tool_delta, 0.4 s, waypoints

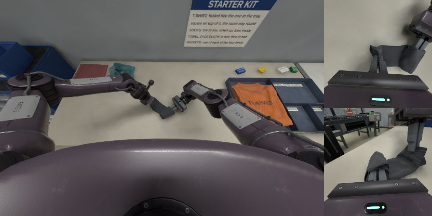R 44 681 310, -79 32 -52, -55 -3 83, 5. L -63 651 376, 29 93 24, 76 -7 -64, 4. Base. Head 0 63. Camera 713, 0 89 45, 100 0 0

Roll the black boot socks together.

R500500500500500500495 L515528477507503519496 B500500500 E500500
